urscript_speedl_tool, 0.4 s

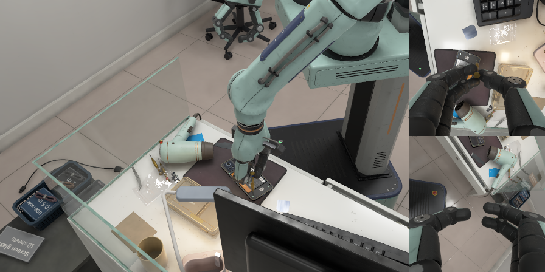R 18 661 1060, -28 91 -31, -94 -33 -11, 20, tips 0 -22 158, 15 20 160, -15 20 160. L 28 783 628, -3 100 4, -54 2 -84, 0, tips 0 11 176, 15 -8 172, -15 -4 174. Camera 886, -8 71 70, 99 11 0

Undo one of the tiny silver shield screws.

speedl(in_tool([0.000, 0.000, 0.000, 0.00, 0.00, 0.00]), a=5) # right
rq_move(221) # right
set_thumb([0.000, 0.000, 0.000]) # right
set_index([0.000, 0.000, 0.000]) # right
set_middle([0.000, 0.000, 0.000]) # right
speedl(in_tool([0.001, 0.002, 0.009, 0.00, 0.00, 0.00]), a=5) # left
rq_move(255) # left
set_thumb([0.000, 0.038, 0.019]) # left
set_index([0.000, -0.012, 0.011]) # left
set_middle([0.000, 0.000, 0.000]) # left
